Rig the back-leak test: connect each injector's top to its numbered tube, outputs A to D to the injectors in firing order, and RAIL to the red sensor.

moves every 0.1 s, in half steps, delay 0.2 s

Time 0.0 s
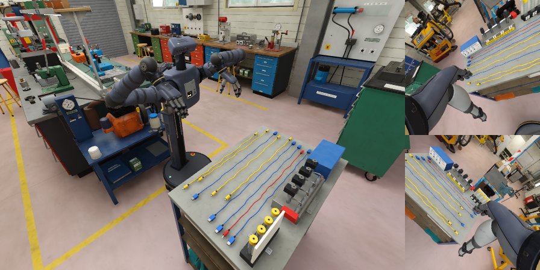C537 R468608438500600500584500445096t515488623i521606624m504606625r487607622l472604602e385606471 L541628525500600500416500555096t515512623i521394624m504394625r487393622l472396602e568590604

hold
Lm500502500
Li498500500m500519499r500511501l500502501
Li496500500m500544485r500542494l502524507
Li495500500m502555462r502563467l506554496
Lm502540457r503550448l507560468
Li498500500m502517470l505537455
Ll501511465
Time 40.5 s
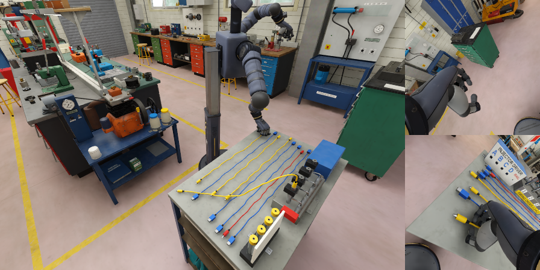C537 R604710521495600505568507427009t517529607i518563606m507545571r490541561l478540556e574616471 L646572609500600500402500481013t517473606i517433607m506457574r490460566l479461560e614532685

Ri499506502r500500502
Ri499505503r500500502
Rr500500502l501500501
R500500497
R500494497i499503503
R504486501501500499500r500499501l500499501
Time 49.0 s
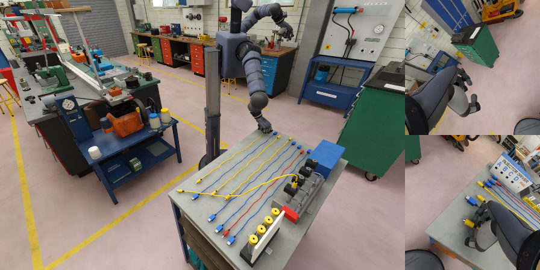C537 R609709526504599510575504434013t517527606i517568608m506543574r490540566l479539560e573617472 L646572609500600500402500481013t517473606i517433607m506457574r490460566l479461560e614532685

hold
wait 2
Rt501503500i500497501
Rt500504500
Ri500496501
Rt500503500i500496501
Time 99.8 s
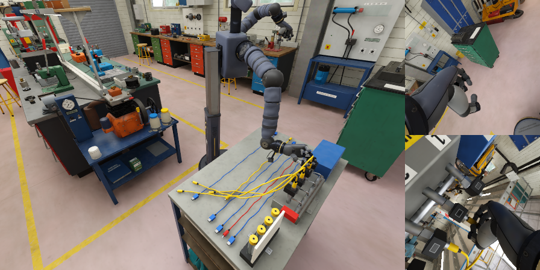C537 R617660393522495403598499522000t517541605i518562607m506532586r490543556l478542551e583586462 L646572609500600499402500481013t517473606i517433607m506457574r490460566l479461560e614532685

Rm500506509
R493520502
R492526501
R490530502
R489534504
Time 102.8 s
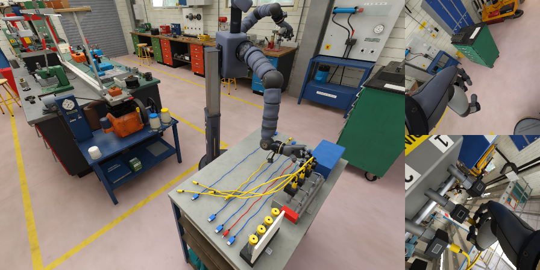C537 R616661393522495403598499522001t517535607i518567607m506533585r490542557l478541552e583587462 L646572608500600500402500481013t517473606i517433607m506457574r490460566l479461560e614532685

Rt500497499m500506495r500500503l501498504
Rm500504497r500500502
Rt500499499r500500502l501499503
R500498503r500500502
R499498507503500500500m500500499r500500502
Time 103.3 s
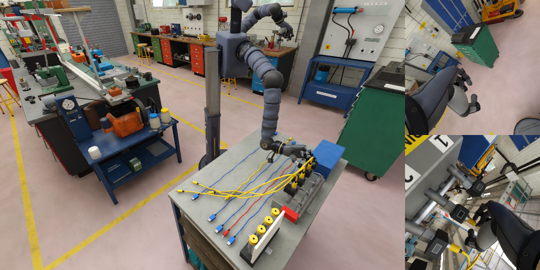C537 R616661393522495403598499522012t517528606i518567608m506543575r490540563l478539558e583587462 L646572609500600500402500481013t517473606i517433607m506457574r490460566l479461560e614532685

R497496516503502500500r500500502l500500501
R493494526504504498500
R497494537508504497500
R499496552515506495500
R506500566521510494500
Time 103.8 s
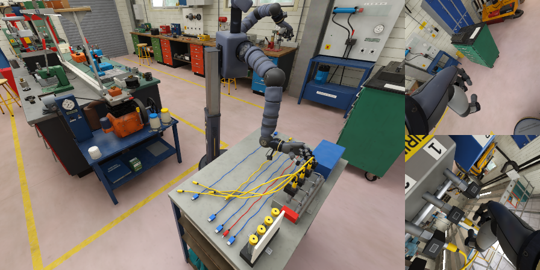C537 R616660399520499402598497520013t517527606i518567608m506543574r490540565l478539559e585583462 L646572608500600500402500481013t517473606i517433607m506457574r490460566l479461560e614532685

R513508579528512493500
R521514588536516489500
R527520593542520489500
R532524597546520487500
R535528600549522487500
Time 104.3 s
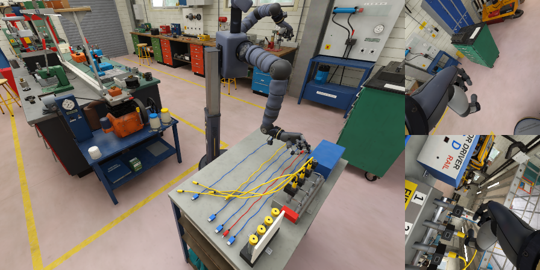C537 R619663418509522403599486506013t517527606i518567608m506543574r490540566l478539560e590575462 L646572609500600500402500481013t517473606i517433607m506457574r490460566l479461560e614532685

R533530601549522487500
R535530600549522487500
R533530599550522486500
R533530599550522486500
R533530599550522486500
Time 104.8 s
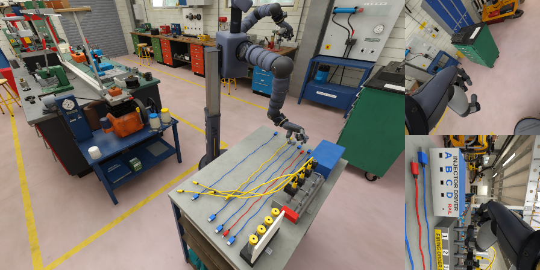C537 R628673449495566425594477474013t517527606i518567608m506543574r490540566l478539560e591573463 L646572609500600500402500481013t517473606i517433607m506457574r490460566l479461560e614532685

R534530597549520487500
R533532596549520487500
R531532594549522484500
R531534594547522486500
R528536592547522489500
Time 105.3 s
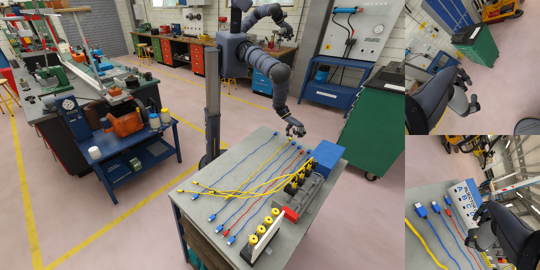C537 R637683477495593463583484447013t517527606i518567608m506543574r490540566l478539560e589582462 L646572609500600500402500481013t517473606i517433607m506457574r490460566l479461560e614532685

R525538581545520489500e486556507
R521542567539516489500
R513544549532514491500
R512540532524510491500
R505534518517508493500
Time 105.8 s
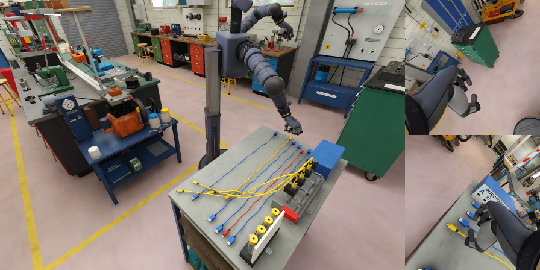C537 R644694498502600501571500430013t517527606i518567608m506543574r490540566l478539560e586597465 L646572609500600500402500481013t517473606i517433607m506457574r490460566l479461560e614532685

R502524507510504498500
R499514501504502498500
R500508500
hold
hold
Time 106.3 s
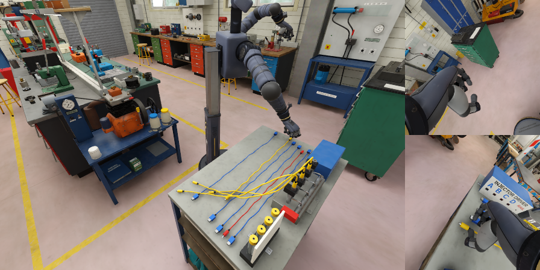C537 R645700501505599510568504427013t517527606i518567608m506543574r490540566l478539560e584602466 L646572609500600500402500481013t517473606i517433607m506457574r490460566l479461560e614532685

R504506504
R509514508
R513526509
R513534509500498500500
R506532505
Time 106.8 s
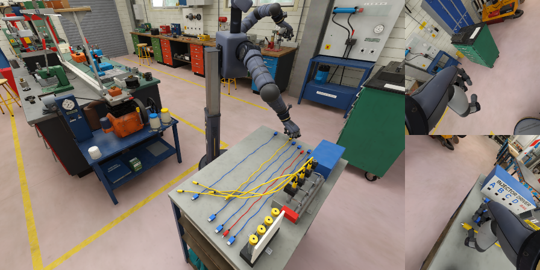C537 R647703502505599509568504427013t517527606i518567608m506543574r490540566l478539560e584607468 L646572609500600500402500481013t517473606i517433607m506457574r490460566l479461560e614532685

R497526497
R490518491
R485510487
R488506489
R494504495
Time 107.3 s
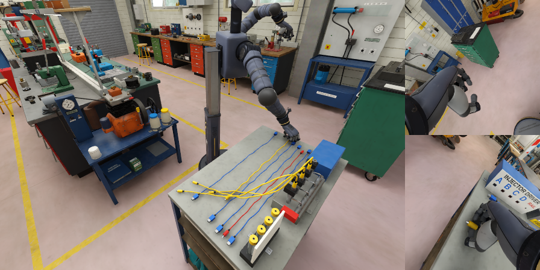C537 R646709501505599510569504428013t517527606i518567608m506543574r490540566l478539560e582611469 L646572609500600500402500481013t517473606i517433607m506457574r490460566l479461560e614532685

R497502497
Ri499501500
hold
hold
Rt500502500i500499501
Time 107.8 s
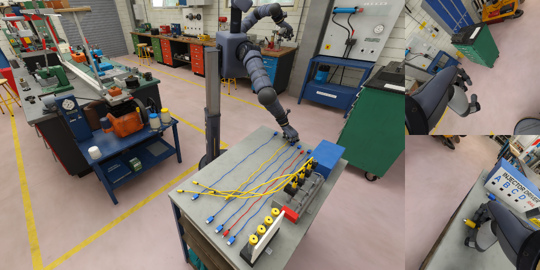C537 R645710500505599510569503428013t517527606i517567607m506543574r490540566l478539560e582610469 L646572609500600500402500481013t517473606i517433607m506457574r490460566l479461560e614532685

Rt500505500i500496501
hold
Ri500495500
Rt500502500i500495500
Ri500495500
Rt500502500i500495500
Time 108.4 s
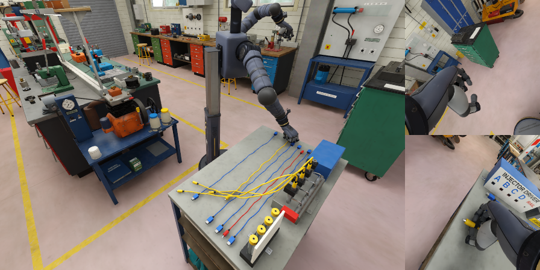C537 R645710500505599509569503428006t517532606i518562608m506543574r490540566l478539560e582610469 L646572609500600500402500481013t517473606i517433607m506457574r490460566l479461560e614532685

Rt500501500i500500501
Rt501509495i502491495m500500499r500500499l501500499
Rt503522486i504480486m500500497r500500497l501500497
Rt505530477i507473476m500500497
Rm500500497r500500497l501500497
